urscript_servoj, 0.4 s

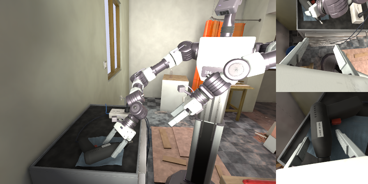R joints 40 46 -56 85 -27 -59 -82, 643 -387 995, 62 -33 -71, -40 -91 7, 84. L joints 99 11 -114 102 -27 -3 -79, 495 -145 1159, 11 -63 -77, -98 -18 1, 80. Torso joints 936. Camera 1059 -3 1463, -83 -47 -31, -50 87 2
servoj([0.6969, 0.8094, -0.9766, 1.4899, -0.4675, -1.0286, -1.4328]) # right
rq_move(50) # right
servoj([1.7361, 0.1953, -1.9932, 1.7855, -0.4750, -0.0576, -1.3776]) # left
rq_move(58) # left
set_torso([0.936])

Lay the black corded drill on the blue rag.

servoj([0.6306, 0.7972, -0.6562, 1.7277, -0.9964, -1.2141, -1.1491]) # right
rq_move(1) # right
servoj([1.7357, 0.1957, -1.9934, 1.7837, -0.4746, -0.0558, -1.3787]) # left
